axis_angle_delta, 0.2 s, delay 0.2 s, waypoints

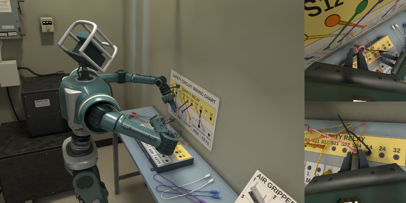R 485 -66 941, 53 21 -82, 34 -94 -2, 21. L 593 69 1064, 36 -41 -84, -69 -72 5, 13. Base. Camera -130 -1184 1774, 37 83 -42, 92 -39 3

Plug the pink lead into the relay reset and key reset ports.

right position: -1.7 -1.5 8.0; rotation: 0.52 0.84 0.11 7.8
left position: 0.2 -9.8 -2.0; rotation: -0.07 -0.40 0.91 4.6; gripper: 0.0
base: 0.0 0.0 0.0
